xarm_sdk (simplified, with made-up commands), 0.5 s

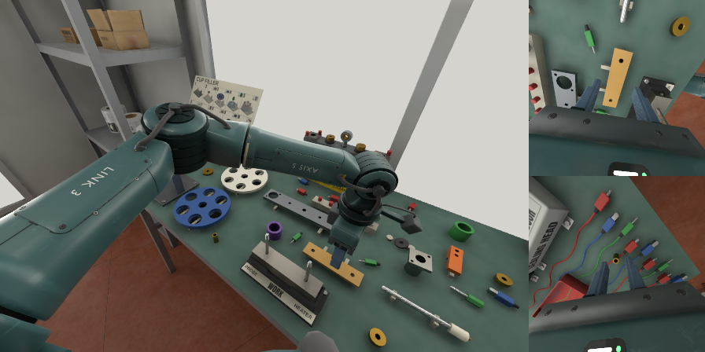R 105 -790 76, 2 0 -100, -86 -51 -2, 30. L 412 -89 75, 0 0 -100, -90 43 0, 56. Base. Camera 114 19 482, 78 17 -60, 22 -98 0
right.set_servo_cartesian([104.6, -789.8, 75.9, -179.0, -0.4, -59.6])
right.set_gripper_position(230)
left.set_servo_cartesian([411.5, -89.1, 75.3, -179.8, -0.1, -115.5])
left.set_gripper_position(436)
base.move(0.0, 0.0, 0.0)

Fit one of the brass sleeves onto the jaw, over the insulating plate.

right.set_servo_cartesian([105.2, -789.8, 76.0, -179.1, -0.4, -59.5])
left.set_servo_cartesian([416.3, -79.6, 54.5, -179.8, -0.1, -116.0])
base.move(0.1, 0.0, 0.0)
